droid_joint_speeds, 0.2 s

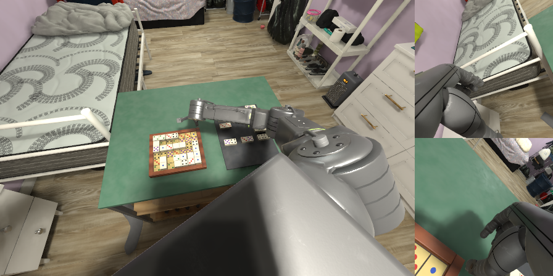R joints 36 43 -57 90 17 -70 72, 555 -282 797, -2 -5 -100, 90 -43 0, 22, tips 13 15 104, 13 63 105, 5 36 62, -8 34 53, -18 33 49. L joints -55 89 75 125 80 -76 36, 433 364 1134, 0 0 -100, -100 0 0, 81, tips 13 10 103, 18 -89 104, 3 -90 105, -11 -90 102, -24 -88 86. Torso joints 759. Base. Head -35 57. Camera 111 -39 1416, 45 -31 -84, -57 -82 0

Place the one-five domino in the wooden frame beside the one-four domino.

[-0.16, 0.49, 0.14, -0.10, 0.26, 0.44, -0.31, 0.73, 0.000, 0.000, 0.000, 0.000, 0.000, 0.000, 0.000, 0.000, 0.000, 0.000, 0.000, 0.000, -0.001, 0.000, 0.005, 0.00, 0.00, 0.00, 0.00, 0.00, 0.00, 0.00, 0.00, 0.000, 0.000, 0.000, 0.000, 0.000, 0.000, 0.000, 0.000, 0.000, 0.000, 0.000, 0.000, 0.000, 0.000, 0.000, 0.000, 0.000, 0.000, 0.00, 0.00, 0.00]
